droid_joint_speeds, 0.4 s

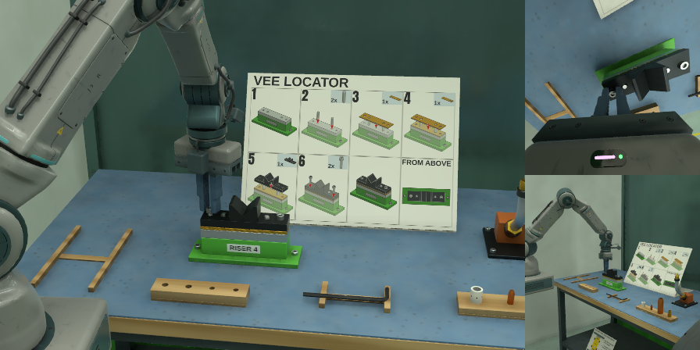R joints 54 38 35 107 -30 45 -161, 494 -233 100, -1 0 -100, -39 -92 0, 12. Torso joints 537. Base. Camera -792 -426 716, 92 7 -40, 7 -100 -1

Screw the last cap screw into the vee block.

[-0.27, -0.09, -0.37, -0.01, 0.33, -0.08, 1.27, 1.00, 0.000, 0.000, 0.000, 0.000]
